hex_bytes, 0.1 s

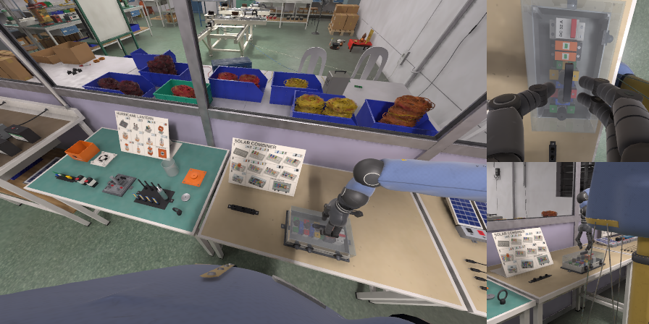R 373 759 260, 0 100 -2, -24 -2 -97, 36, tips 0 -32 177, 15 27 178, -15 27 178. Base. Camera 906, 0 77 64, 100 1 0

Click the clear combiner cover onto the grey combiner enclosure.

8008426EB8008008009C38007D380180082D80080082D800800800800
